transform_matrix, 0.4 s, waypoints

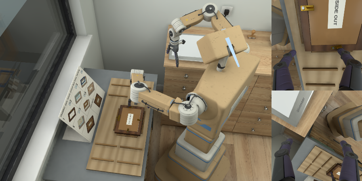R 431 -233 205, 0 0 -100, -87 49 0, 126, tips 0 -74 146, 0 74 147. L 436 149 49, -3 -2 -100, 86 50 -4, 115, tips 0 66 146, 0 -65 147. Base. Camera -255 993 1531, 41 -49 -77, -78 -62 -3
right matrix: -0.487 -0.873 0.000 0.431 -0.873 0.487 0.000 -0.233 0.000 0.000 -1.000 0.205; gripper: 0.126; thumb: 0.000 -0.074 0.146; index: 0.000 0.074 0.147
left matrix: -0.501 0.865 -0.033 0.436 0.865 0.501 -0.017 0.149 0.002 -0.037 -0.999 0.049; gripper: 0.115; thumb: 0.000 0.066 0.146; index: 0.000 -0.065 0.147
base: 0.000 0.000 0.000

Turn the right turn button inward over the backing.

right matrix: -0.489 -0.872 0.000 0.431 -0.872 0.489 0.000 -0.233 0.000 0.000 -1.000 0.205; thumb: 0.000 -0.075 0.146; index: 0.000 0.074 0.146
left matrix: -0.502 0.864 -0.033 0.423 0.865 0.502 -0.016 0.164 0.002 -0.036 -0.999 0.049
